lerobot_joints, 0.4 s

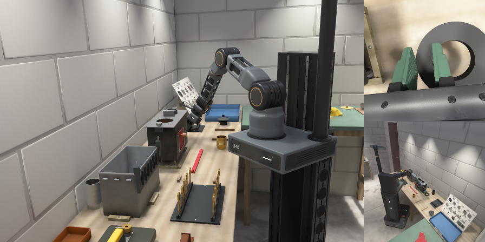R joints 96 57 86 68 30 70, 86 -590 88, 42 -42 -81, -71 -71 0, 24. Torso joints 585. Base. Camera 1008 897 594, -50 -83 -26, -85 53 -4
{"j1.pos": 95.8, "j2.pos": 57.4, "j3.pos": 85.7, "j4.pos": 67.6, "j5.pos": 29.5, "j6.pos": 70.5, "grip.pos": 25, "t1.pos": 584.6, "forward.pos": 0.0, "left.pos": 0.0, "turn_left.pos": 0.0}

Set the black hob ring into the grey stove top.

{"j1.pos": 95.2, "j2.pos": 44.7, "j3.pos": 90.8, "j4.pos": 56.6, "j5.pos": 33.1, "j6.pos": 83.4, "grip.pos": 14, "t1.pos": 584.7, "forward.pos": 0.0, "left.pos": 0.0, "turn_left.pos": 0.0}
